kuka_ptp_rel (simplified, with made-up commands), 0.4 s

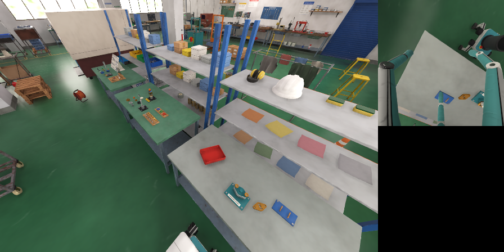R joints 68 99 -59 124 98 -96 -63, 358 -527 1123, 0 0 -100, 1 100 0, 165, tips 0 -89 200, 77 44 200, -77 44 200. Torso joints 459. Base. Camera 33 45 1987, 50 50 -71, 71 -71 -1

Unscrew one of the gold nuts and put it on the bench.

PTP_REL {A1 -0.93, A2 -8.23, A3 1.53, A4 4.63, A5 -1.67, A6 -1.67, A7 17.66}
GRIP(130.7)
SET_thumb({thumb_x 0.0, thumb_y 14.1, thumb_z 0.2})
SET_index({index_x -11.4, index_y -6.3, index_z 0.3})
SET_middle({middle_x 11.4, middle_y -6.3, middle_z 0.3})
